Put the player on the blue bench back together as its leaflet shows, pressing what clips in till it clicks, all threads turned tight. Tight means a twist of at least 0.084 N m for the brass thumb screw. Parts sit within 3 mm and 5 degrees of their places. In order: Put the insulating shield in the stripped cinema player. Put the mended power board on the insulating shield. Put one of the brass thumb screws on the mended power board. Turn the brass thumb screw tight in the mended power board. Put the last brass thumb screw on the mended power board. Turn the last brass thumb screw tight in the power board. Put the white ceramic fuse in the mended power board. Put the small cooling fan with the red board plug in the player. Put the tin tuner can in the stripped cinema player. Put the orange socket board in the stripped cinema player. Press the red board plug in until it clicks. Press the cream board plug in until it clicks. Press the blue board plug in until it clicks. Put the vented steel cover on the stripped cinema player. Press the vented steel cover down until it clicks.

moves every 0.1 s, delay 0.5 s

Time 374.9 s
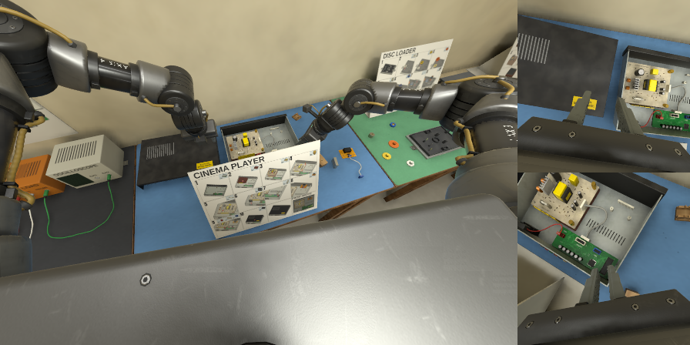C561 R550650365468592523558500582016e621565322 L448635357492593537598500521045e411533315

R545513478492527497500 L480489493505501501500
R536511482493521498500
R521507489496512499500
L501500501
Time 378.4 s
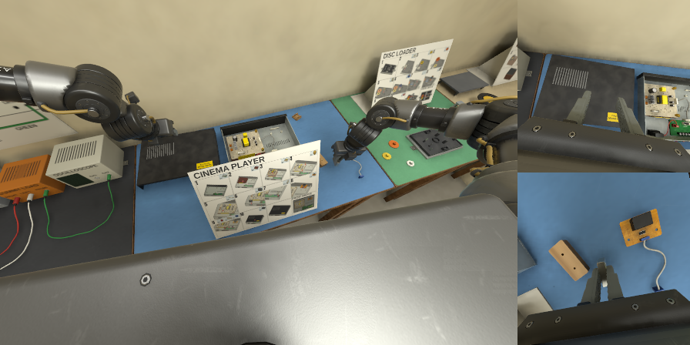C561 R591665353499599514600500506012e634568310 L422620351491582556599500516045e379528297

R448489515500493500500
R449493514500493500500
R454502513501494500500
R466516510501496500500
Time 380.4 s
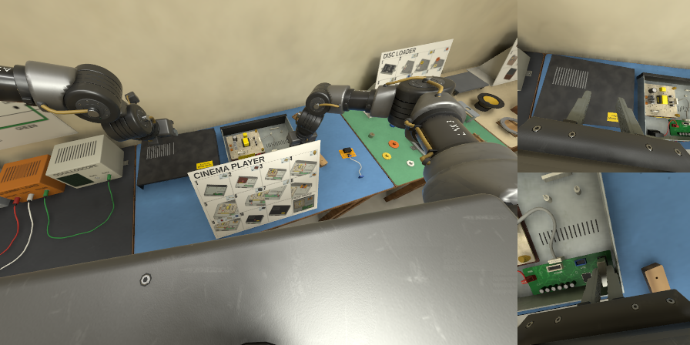C561 R546666367496599514596500527012e598572332 L422620351491582556599500516045e379528297

hold
hold
R500505499
R500499499
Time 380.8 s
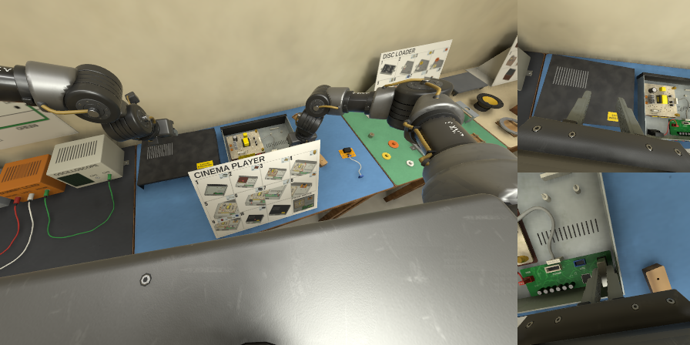C561 R546667367496599515596500527012e598573333 L422620351491582557599500516045e379528297

R500498499
hold
hold
hold
hold
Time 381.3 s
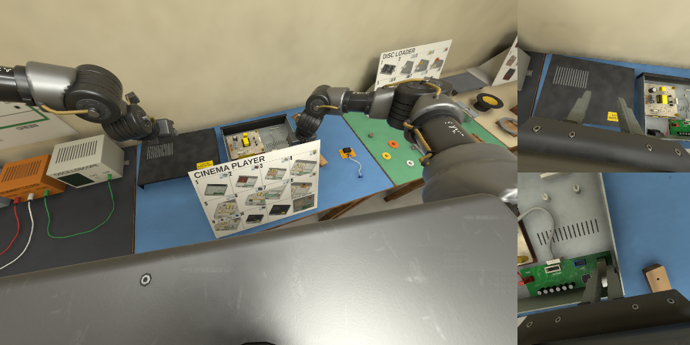C561 R546667367496599515596500527012e598573333 L422620351491582557599500516045e379528297

R499498499500500500510
hold
hold
hold
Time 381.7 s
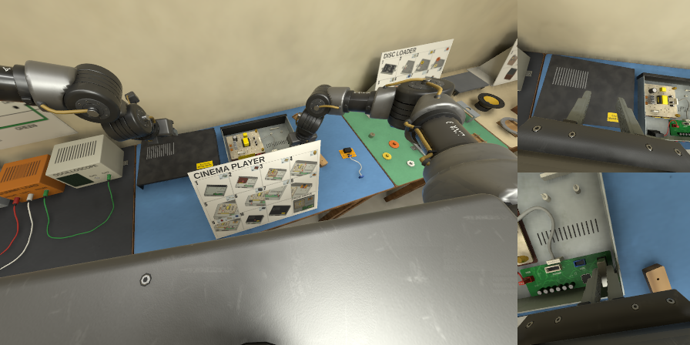C561 R546666367496599514596500527012e598572332 L422620351491582556599500516045e379528296

hold
hold
hold
R501489500
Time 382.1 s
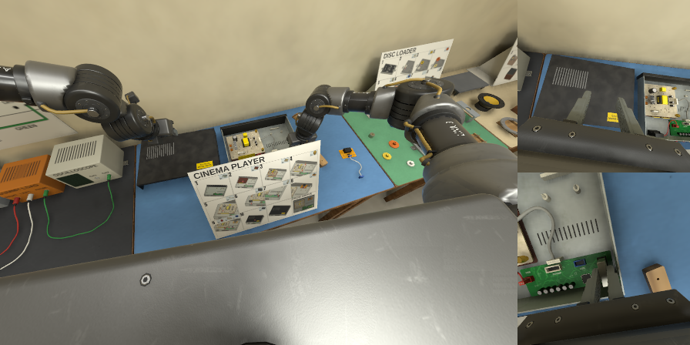C561 R546666366496599514596500527020e598572332 L422620351491582556599500516045e379528296

R503479500
R514474500502501501500
R527478499505501502500
R541482499508502502500e546487480
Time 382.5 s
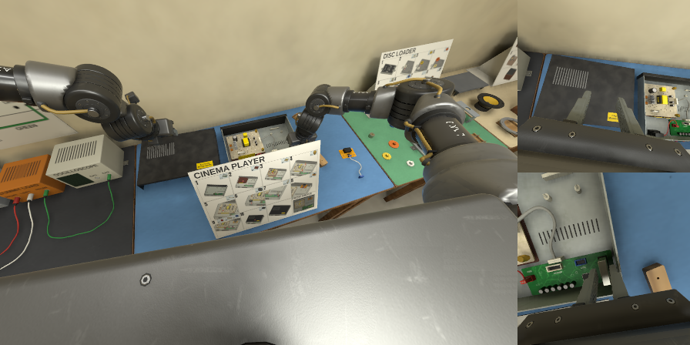C561 R546666366496599514596500527022e598572332 L422620351491582556599500516045e379528297

R548486499509502502500e552489473
R552491498509502503500e552492467
R551494498510502503500
R551498499510502502500
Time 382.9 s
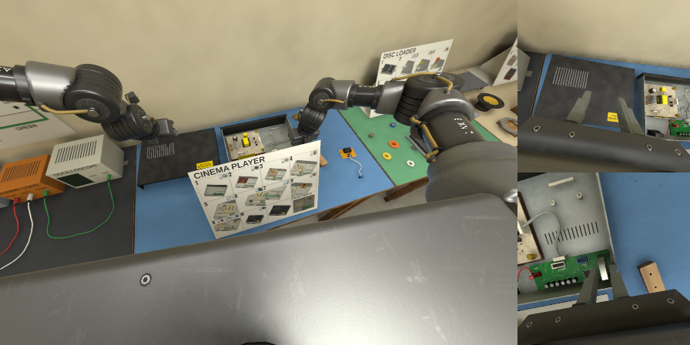C561 R548659366496599515596500527022e602568332 L422620351491582556599500516045e379528297

R551501499510502502500
R550505499510502503500
R551508499510502503500
R550511499510502502500
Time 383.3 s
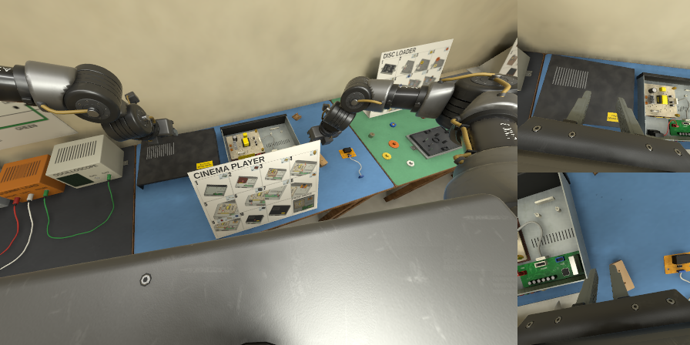C561 R566653366493596527597500524022e622564321 L422620351491582556599500516045e378528296

R548513499510502502500
R542514499509501502500
R533512499507501501500
R520508499505501501500
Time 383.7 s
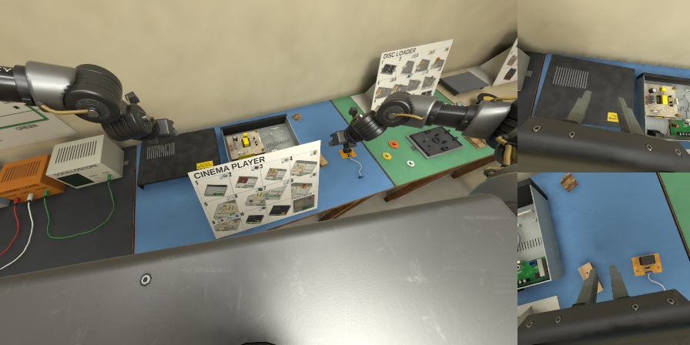C561 R588654365491591541598500521022e640564303 L422620351491582556599500516045e379528296

hold
hold
hold
hold
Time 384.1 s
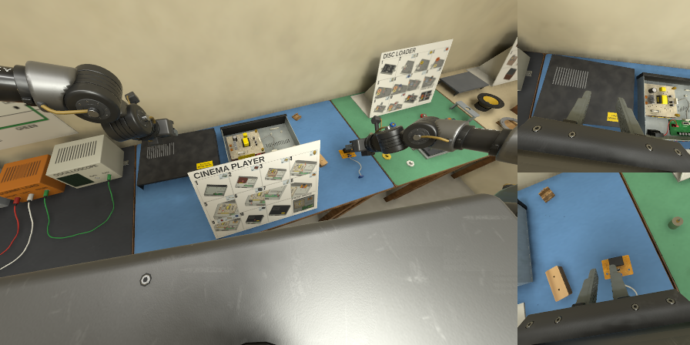C561 R607659365490584553598500519022e649564289 L422620351491582557599500516045e378528297

hold
R499500500
hold
R499500501
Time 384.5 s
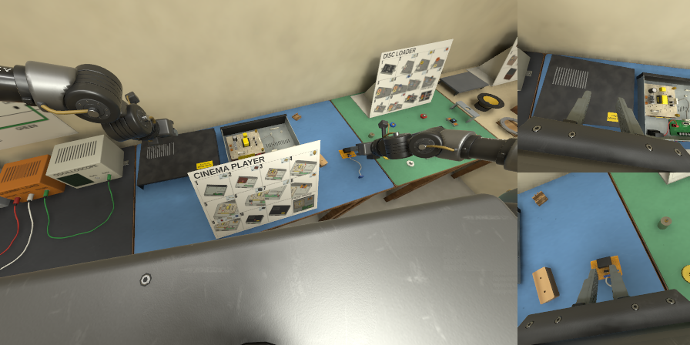C561 R613661365489582557598500518022e650564286 L422620351491582556599500516045e379528297

hold
R499500500
hold
R500500499500500500528
hold
R500500500
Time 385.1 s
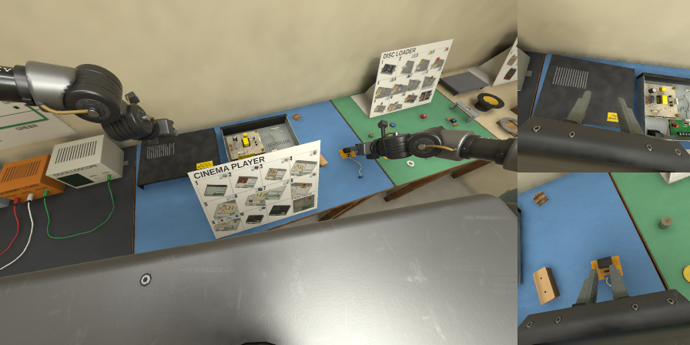C561 R612661365489582557598500518022e650565286 L422620351491582556599500516045e379528297

hold
hold
hold
R499506504
R498516511
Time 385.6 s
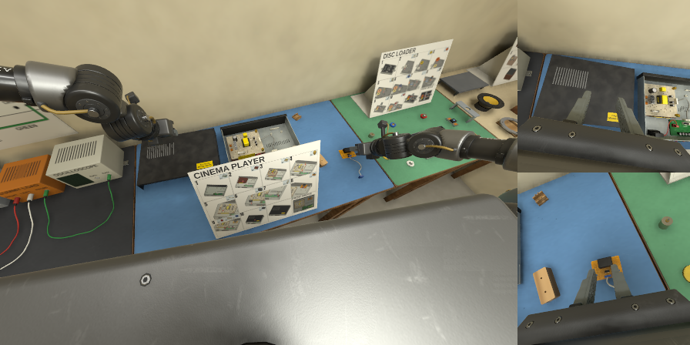C561 R612661365489582557598500518034e650565286 L422620351491582556599500516045e379528297

R498523515499499500500e487512520
R498523514
R499519510
R500517504
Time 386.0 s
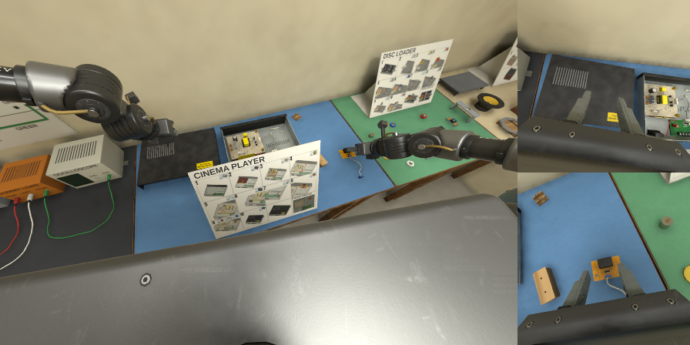C561 R612661365489582557598500518050e650565286 L422620351491582556599500516045e379528297

R500511501
hold
R500501500
hold
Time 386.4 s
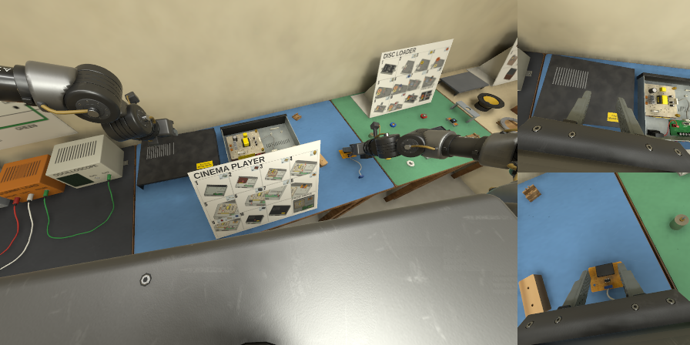C561 R611670371489582556598500519050e646569292 L422620351491582556599500516045e379528296

hold
R499499500500500499460
R499499500500500499460
R500500500500500500460
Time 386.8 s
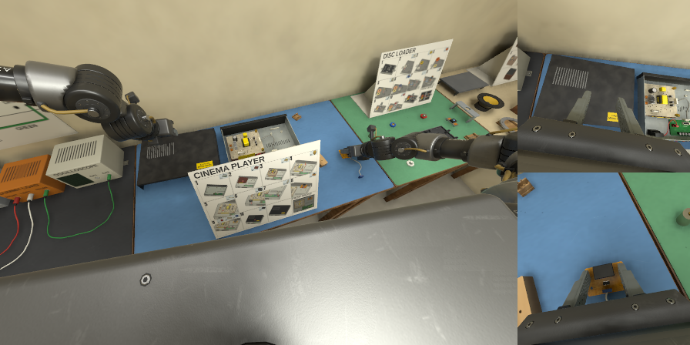C561 R611674371489582556598500519050e644572295 L422620351491582557599500516045e379528297

R500500500500500500460
R500500499500500500467
hold
hold
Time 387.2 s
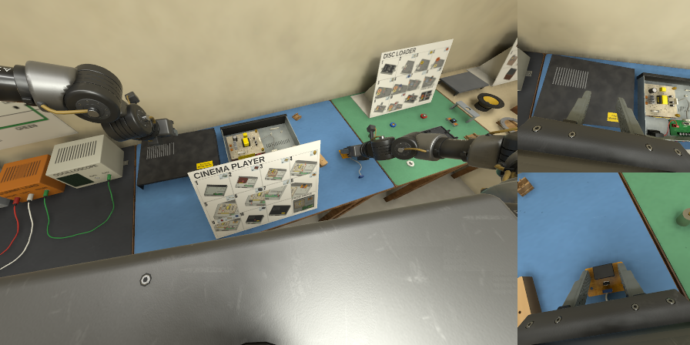C561 R611674371490582556598500519050e644572295 L422620351491582556599500516045e379528297

R500497500
R500492500
R500487501
R500483500
R500477499
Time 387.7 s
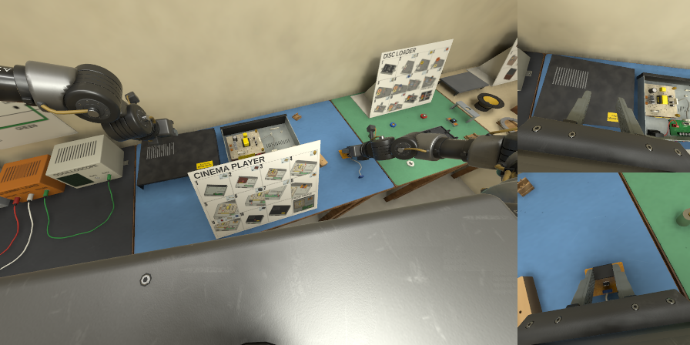C561 R611674371489582556598500519033e644572295 L422620351491582556599500516045e379528297

R500471500
R500465500
R499459500
R497455500
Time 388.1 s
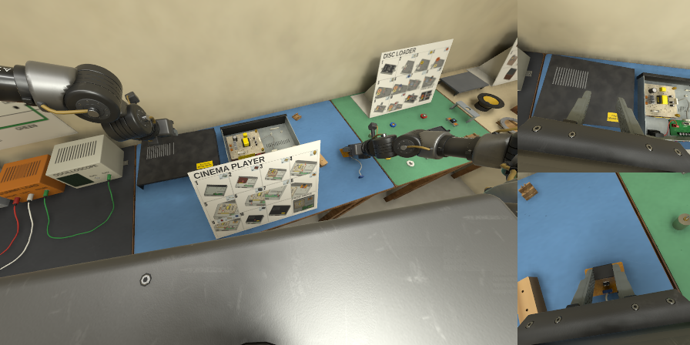C561 R611670372489582556598500519033e645571294 L422620351491582556599500516045e379528297

R494453501
R490454502
R485456503
R478461504500499500500
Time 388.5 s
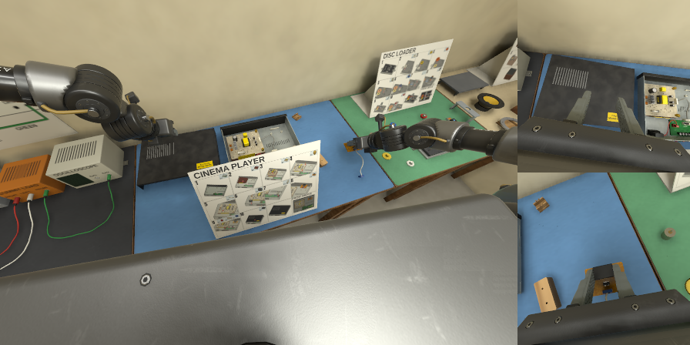C561 R611657371490582556598500519033e648565290 L422620351491582556599500516045e379528297

R471466504
R464474505499499500500e489493523
R458480507499499500500e483492531
R452487508500499500500
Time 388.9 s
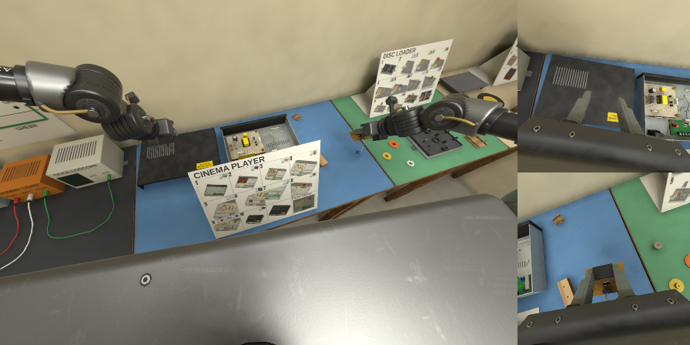C561 R608638372489582556598500519033e651558287 L422620351491582557599500516045e379528297

R449492508500498500500
R446495508
R444497508500498500500
R444500507
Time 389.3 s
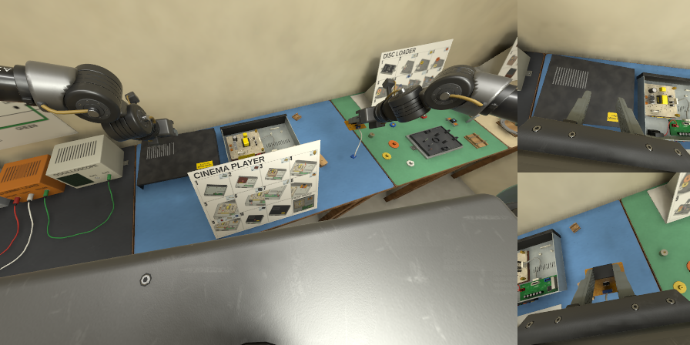C561 R596625374488582556598500520033e649554292 L422620351491582557599500516045e379528297

R444501508500499500500
R446503508500499500500e456499535
R449506507500498500500
R455510506
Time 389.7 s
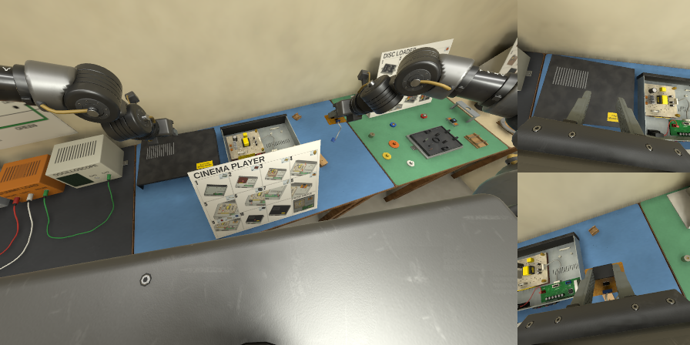C561 R571622377487582556597500523033e634553311 L422619351491582556599500516045e379528296

R459514506500499500500
R466518506
R472522506500499500500
R479525507
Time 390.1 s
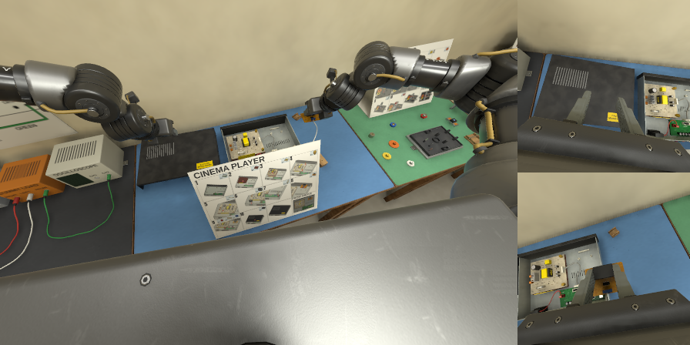C561 R551623380486582555597500524033e621554323 L422620351491582556599500516045e379528296

R484528509
R489529511
R492528512
R494527514
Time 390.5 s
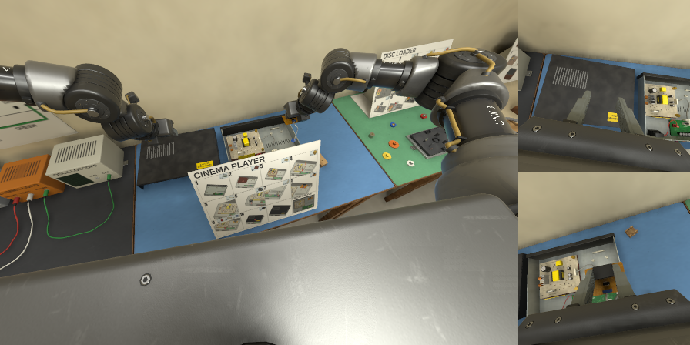C561 R535629383486582555597500526033e605557332 L422620351491582556599500516045e379528297

R496526516
R496524517
R496523518
R496521517
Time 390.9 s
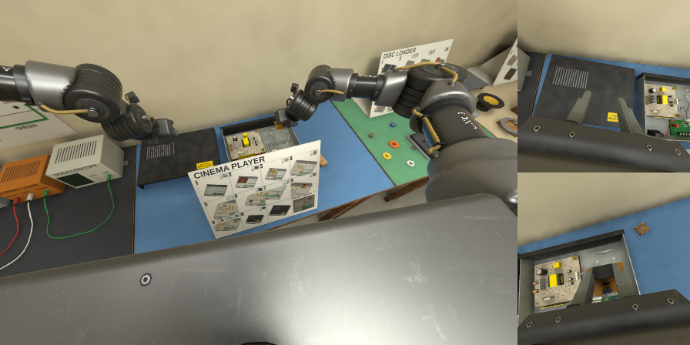C561 R529641387486583555597500526033e598565334 L422620351491582556599500516045e379528297

R497519516
R497517515
R497515513
R498512510
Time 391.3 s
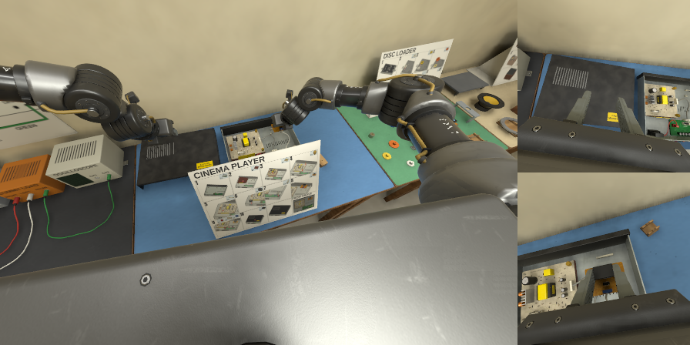C561 R526652394486583554596500526033e593572334 L422620351491582556599500516045e379528297

R498510507
R499507506
R499505504
R499504502
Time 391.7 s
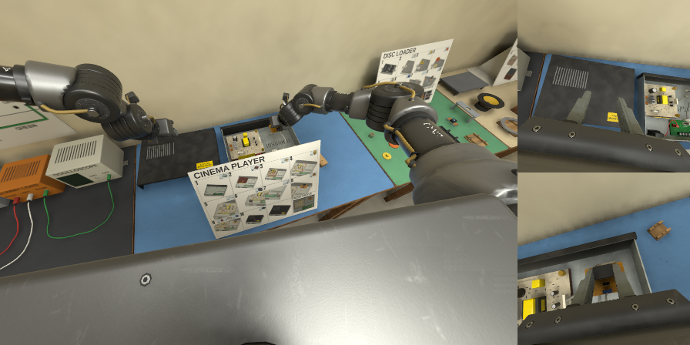C561 R525660401485582555596500526033e586576334 L422620351491582556599500516045e379528297

hold
hold
R501500500
hold
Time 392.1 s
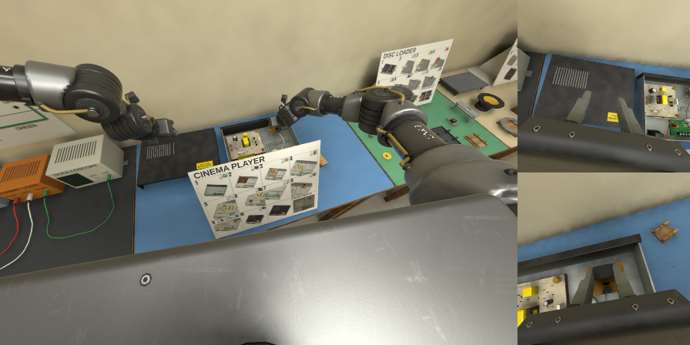C561 R524664404485582555597500526033e582579334 L422620351491582556599500516045e379528297

hold
hold
hold
hold
hold
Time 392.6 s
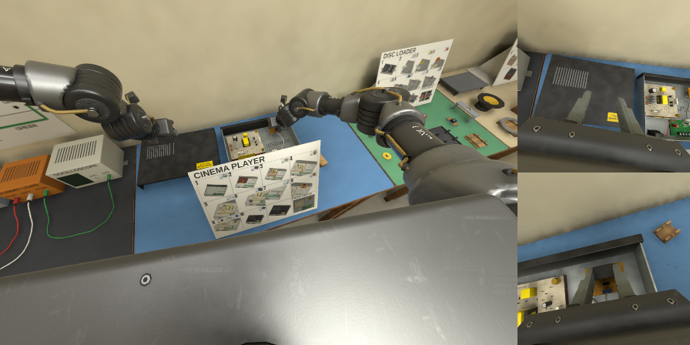C561 R524665404485582555596500526033e582580334 L422620351491582556599500516045e379528296

hold
R501503499501500501500
R501506499
R501508499
R500507500500499500500
R500507500
R501507499
R501507499
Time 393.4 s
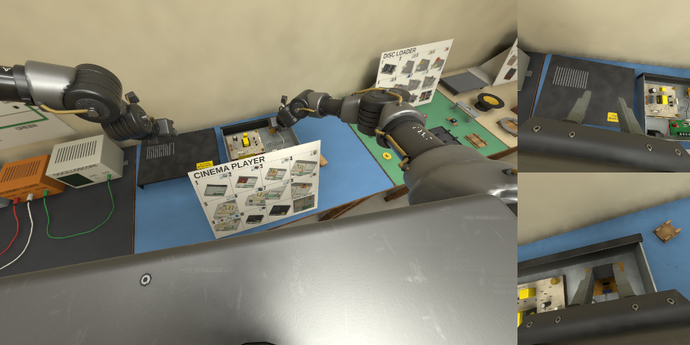C561 R525666404485582555597500526033e582580334 L422620351491582556599500516045e379528297

R501509499
R501512499
R501514499
R501514499
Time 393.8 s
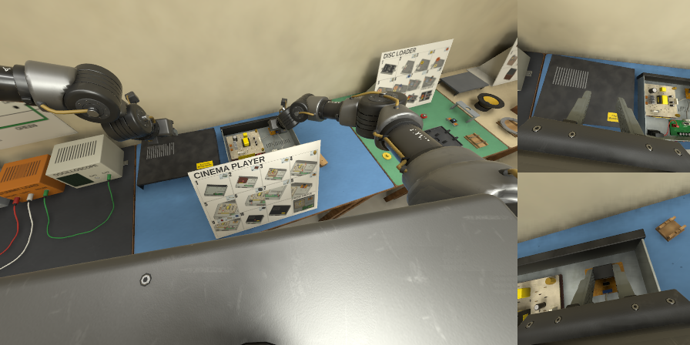C561 R524669404484582555596500527033e582582333 L422620351491582556599500516045e379528296

hold
hold
R501506499
R501499499
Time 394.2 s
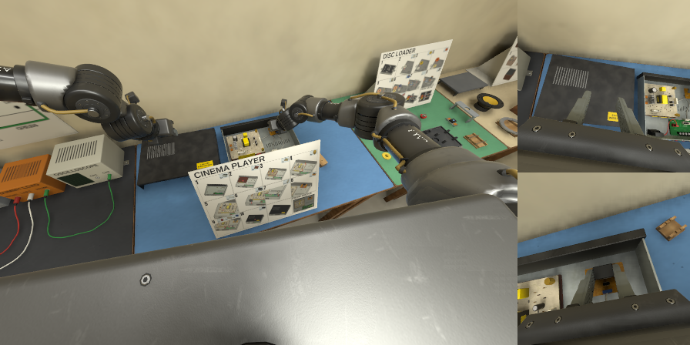C561 R524669405484581556596500527033e581583334 L422619351491582557599500516045e379528297

R501497499e501493502
hold
hold
hold
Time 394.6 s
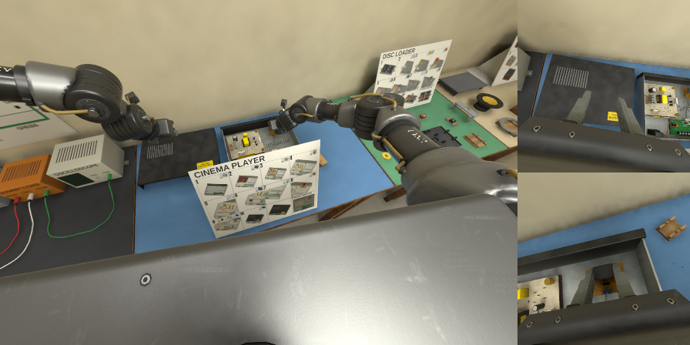C561 R524669406484581557596500527033e581583334 L422619351491582557599500516045e379528298

hold
R501497499499500500513
hold
hold
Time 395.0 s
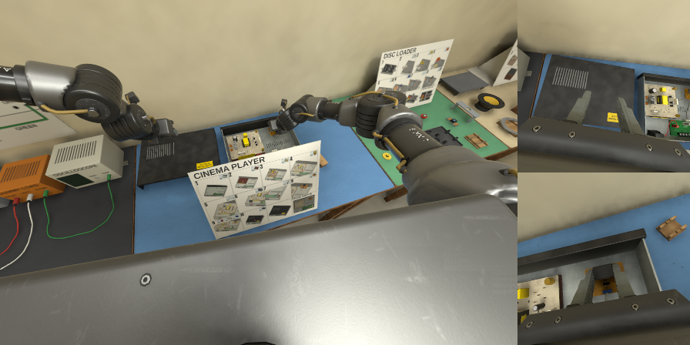C561 R524669404484581556596500527033e581582333 L422620351491582556599500516045e379528296

hold
hold
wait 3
R500500500500500500500
hold
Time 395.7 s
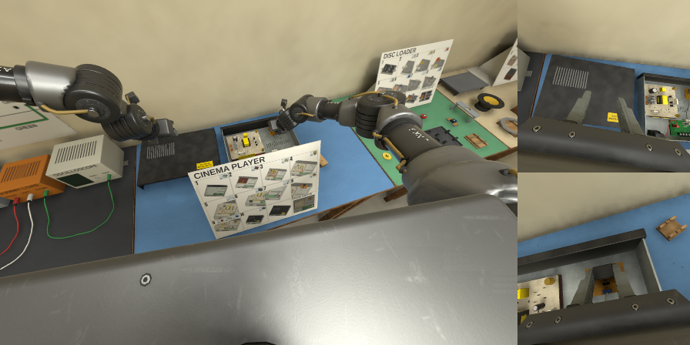C561 R524669404484582556596500527033e581582333 L422620351491582556599500516045e379528296

hold
hold
R500500499
hold
